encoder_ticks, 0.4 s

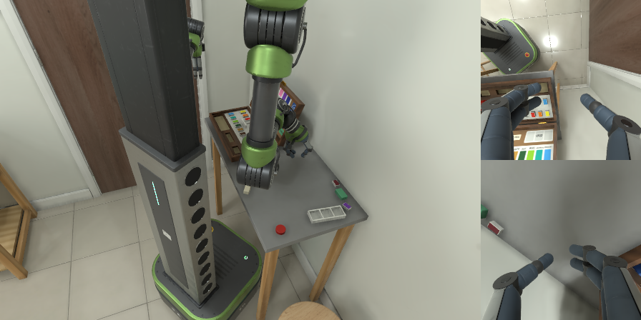R joints -25 -20 112 -50 -90 -81, 377 -205 885, 20 -11 -97, -30 94 -17, 24, tips 0 -20 144, 12 21 145, -12 21 145. L joints 24 -7 131 -16 -87 -159, 399 394 1042, 0 0 -100, 66 75 0, 59, tips 0 39 146, 12 -38 147, -12 -37 147. Torso joints 738. Base. Camera -489 -590 1700, 57 46 -68, 64 -77 2
1764,1826,3323,1473,1019,1122,24,0,-20,144,12,21,145,-12,21,145,2320,1970,3543,1869,1054,234,59,0,39,146,12,-38,147,-12,-37,147,738,0,0,2048

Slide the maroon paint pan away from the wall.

2007,1827,3311,1455,1109,1203,32,0,-25,145,12,23,146,-12,23,146,2320,1970,3543,1869,1054,234,60,0,40,146,12,-38,147,-12,-37,147,738,0,0,2048
